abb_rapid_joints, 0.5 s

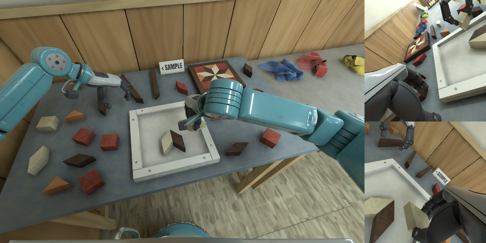R joints 67 27 -73 118 34 -89 64, 459 -37 101, 0 1 -100, 96 29 0, 29, tips 15 23 124, 21 69 126, 4 66 125. L joints 56 44 -40 90 75 -72 -23, 554 235 102, 0 0 -100, -61 79 0, 56, tips 15 -11 124, 21 -82 125, 4 -82 125. Torso joints 310. Base. Camera 142 0 518, 61 0 -80, 0 -100 0
T_ROB_R: MoveAbsJ [67.3,26.7,-72.7,118.5,33.9,-88.8,64.1], vmax, fine, tool0;
T_ROB_R: g_MoveTo 29.2;
T_ROB_R: Set_thumb [15.1,22.9,124.4];
T_ROB_R: Set_index [21.2,68.6,125.8];
T_ROB_R: Set_middle [3.6,65.6,124.9];
T_ROB_L: MoveAbsJ [55.8,43.8,-40.3,89.8,74.7,-72.0,-23.4], vmax, fine, tool0;
T_ROB_L: g_MoveTo 55.7;
T_ROB_L: Set_thumb [14.7,-11.4,124.2];
T_ROB_L: Set_index [20.7,-81.9,125.3];
T_ROB_L: Set_middle [3.9,-82.4,125.2];
Set_torso [310.0];
Set_base [0.0,0.0,0.0];

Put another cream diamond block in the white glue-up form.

T_ROB_R: MoveAbsJ [66.5,20.3,-74.7,114.9,29.6,-91.5,68.0], vmax, fine, tool0;
T_ROB_R: g_MoveTo 14.3;
T_ROB_R: Set_thumb [16.9,39.3,120.7];
T_ROB_R: Set_index [20.5,56.9,122.7];
T_ROB_R: Set_middle [3.9,62.4,123.9];
T_ROB_L: MoveAbsJ [55.9,43.9,-40.2,89.9,74.7,-72.0,-23.4], vmax, fine, tool0;
T_ROB_L: g_MoveTo 56.4;
T_ROB_L: Set_thumb [14.8,-10.4,124.2];
T_ROB_L: Set_index [20.7,-82.1,125.3];
T_ROB_L: Set_middle [3.9,-82.5,125.2];
